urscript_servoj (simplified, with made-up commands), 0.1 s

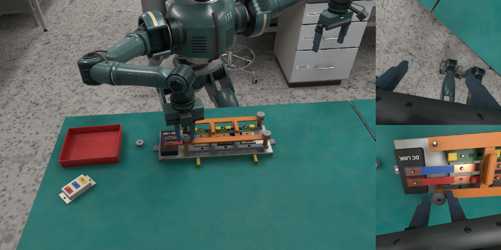R joints 102 53 -92 97 -82 97 -124, 473 -271 94, 0 0 -100, 21 98 0, 31. L joints 146 69 -120 111 116 -105 45, 360 340 198, 0 -1 -100, 8 -100 1, 110. Torso joints 244. Base. Camera 1143 -520 780, -69 27 -67, 40 92 -4
right: servoj([1.7829, 0.9289, -1.5972, 1.6967, -1.4249, 1.6959, -2.1593])
right: rq_move(183)
left: servoj([2.5506, 1.2082, -2.0954, 1.9344, 2.0242, -1.8325, 0.7778])
left: rq_move(0)
set_torso([0.244])
set_base([0.000, 0.000, 0.0000])

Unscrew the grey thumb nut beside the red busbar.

right: servoj([1.8133, 0.9253, -1.6340, 1.6960, -1.4092, 1.6806, -1.6275])
right: rq_move(167)
left: servoj([2.5524, 1.2071, -2.0942, 1.9320, 2.0261, -1.8351, 0.7773])
set_torso([0.243])
